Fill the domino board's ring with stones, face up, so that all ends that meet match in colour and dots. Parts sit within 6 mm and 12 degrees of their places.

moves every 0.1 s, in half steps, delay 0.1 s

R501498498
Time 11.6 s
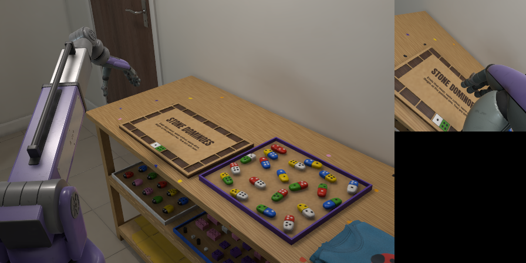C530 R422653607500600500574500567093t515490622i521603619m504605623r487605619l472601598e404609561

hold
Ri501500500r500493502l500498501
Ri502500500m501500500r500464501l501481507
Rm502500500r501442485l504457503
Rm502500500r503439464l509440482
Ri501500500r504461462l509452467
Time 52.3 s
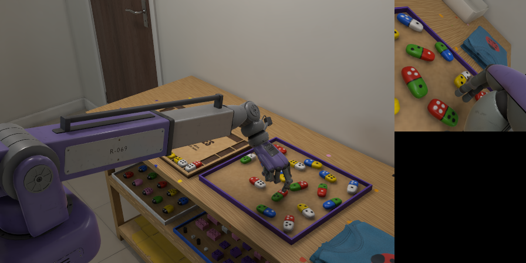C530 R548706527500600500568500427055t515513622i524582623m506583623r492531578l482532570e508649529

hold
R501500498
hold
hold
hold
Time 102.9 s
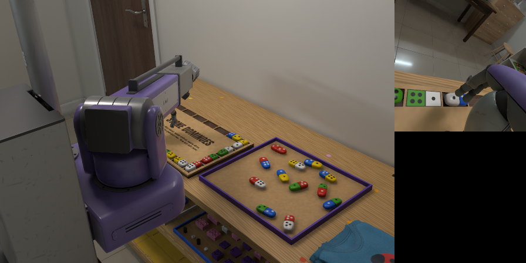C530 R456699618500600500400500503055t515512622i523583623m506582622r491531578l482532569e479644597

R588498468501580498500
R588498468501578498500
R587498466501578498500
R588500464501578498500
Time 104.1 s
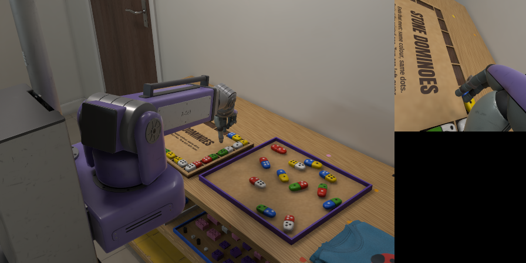C530 R508700597499600500510500600055t515512622i523583623m506582622r491531578l481532570e498642547

R580510450499578497500
R578512449499578497500
R577516446499580497500
R574518447497578496500
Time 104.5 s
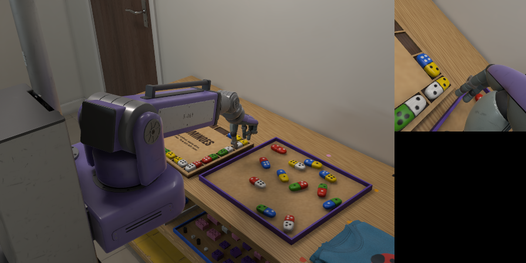C530 R525701587499600501561500579055t515512622i523583623m506582622r491531578l481532570e499644541

R571516450497574496500
R557514458496560498500
R541512466496548498500
R525508479496530498500
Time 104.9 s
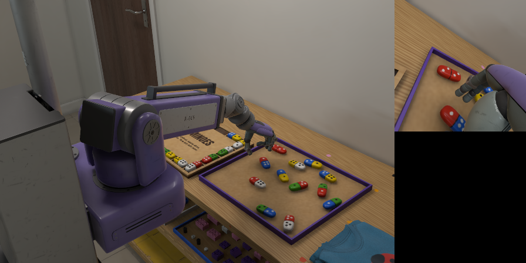C530 R541705575499600501595501532055t515512622i523583623m506582622r491531578l481532570e503647543

R513502489498514499500
R505500496498504499500
hold
hold
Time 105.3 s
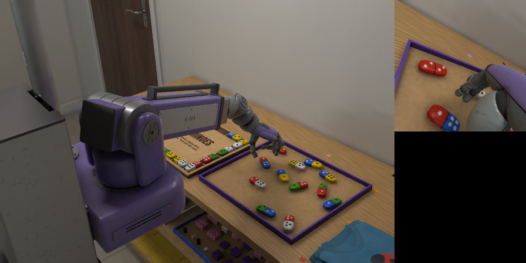C530 R545706573499600501598500518055t515512622i523583623m506582622r491531578l481532570e505648544

hold
hold
hold
R500508496500502500500t500503500i500499500m500497500
R500520496t500506500i500496500m500494500
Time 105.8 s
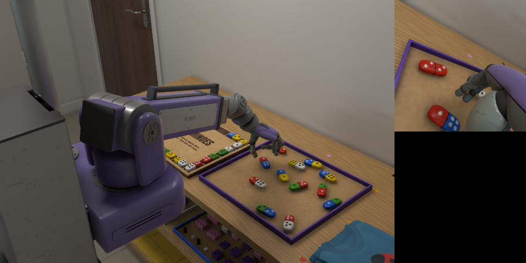C530 R544706573500600500598500519055t515512622i523583623m506582622r491531578l481532570e504648544

R499528497500502500500t500509500i500492500m500491500
R499530497500502500500t500510500i500491500m501489500
R499526497i500492500m501489500
R501522498i500492500m500493500
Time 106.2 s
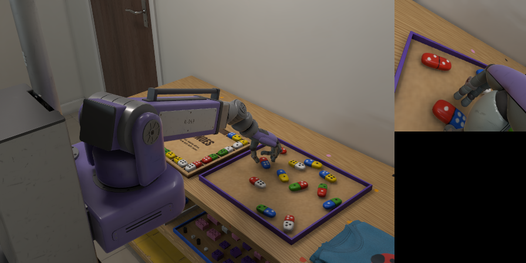C530 R544713572500600500599500517036t515522622i523574623m506571623r491531578l481532570e504652545

R501510498t500504500i500492500m500496500
Rt500502500i500493500m500497500
Rt500501500
Rt500504499i500496499r500500499l501500500
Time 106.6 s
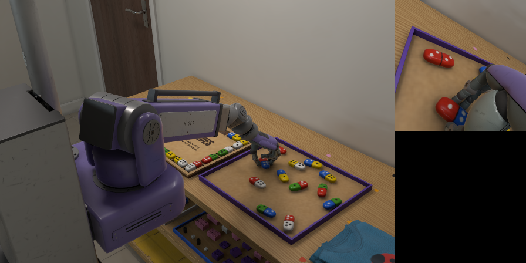C530 R544715572500600500599500517027t515525622i523566623m507566623r491531578l481532570e505655545

Rt501509498i500495499m499497499r500499496l501499498
Rt501513496i499494499m499496498l502499496
Rr500499496
R501496498t501513497i499492499m500494498r500499496l502500496
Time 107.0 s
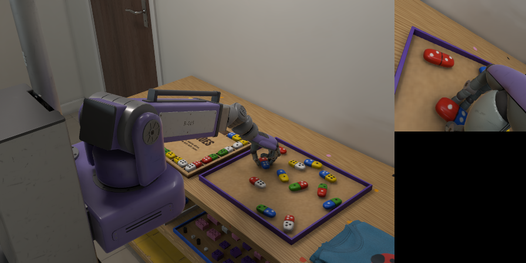C530 R544715572500600500599500517025t515526622i524565623m506565623r492531576l482531568e505655545

R501490498i499491498m500493498r500499496l501499496
R499474502r500499496l501499496
R493452508t502513496r500499496l501499496
R486440522500496500500i499493499r500499496l501500496
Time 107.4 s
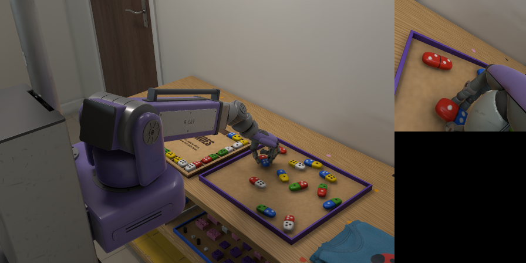C530 R544711573500600500599500517024t515525622i523564623m506564622r492529571l483530562e504653545

R475438541500490500500m500495498r500499496
R462452566500484500500r500499496
R450472587500478500500r500500496l500501498
R443488601503474499500
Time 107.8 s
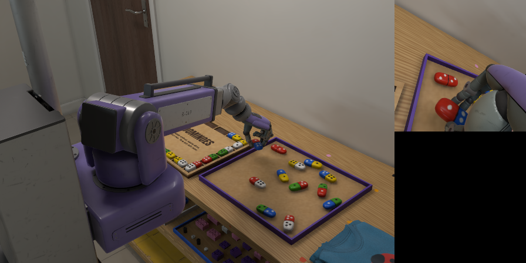C530 R538700584500600499597500525024t515525622i523564623m506564622r492528567l484530558e501643551

R440496606502474501500
R436500609502474501500r500500497
R437504611502474501500
R440510606502474501500
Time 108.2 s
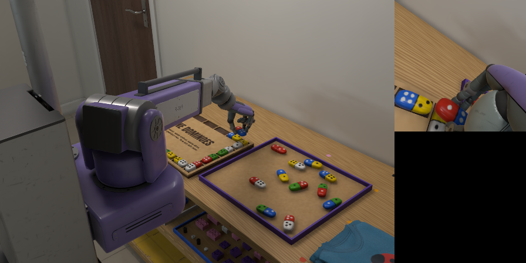C530 R525700606500600499591500543024t515525622i523564623m506564622r492528565l483531556e493643566

R442516603502474501500
R451520585502478501500
R461522568502484501500
R473516545502488501500
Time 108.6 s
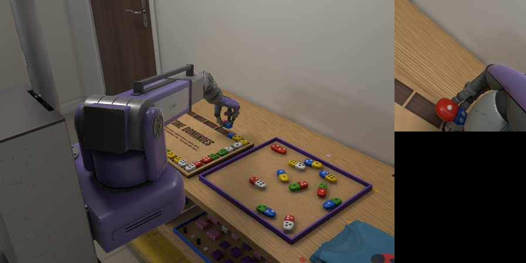C530 R514704626500600499582500557024t515525622i523564623m506564622r492528564l483531556e486646583

R486508522
R494502506
hold
hold
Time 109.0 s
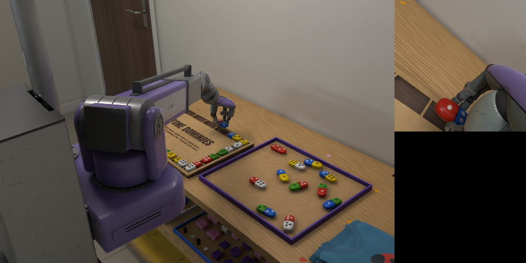C530 R511706631500600500580500560024t515525622i523564623m506564622r492528564l483531556e484649588

R501508498
R504518497500502500500
R504524497500504500500
R502522496
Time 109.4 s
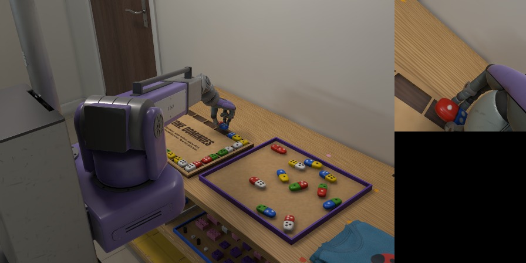C530 R511708631500600500580500559024t515525622i523564623m506564622r492528564l483531556e484650588

R499516497
R499508497
R501504498
R501500498
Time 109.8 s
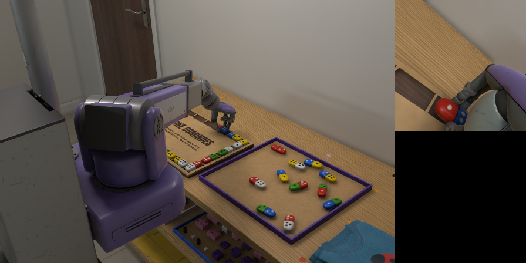C530 R511712631500600500581500559024t515525622i523564623m506564622r492528564l483531556e484654588

hold
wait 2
Rt502510498i500495499m500496499
R498498499t501503500i500498500m500499500r500500499
Rt500499500i500501500m500501500r500500499
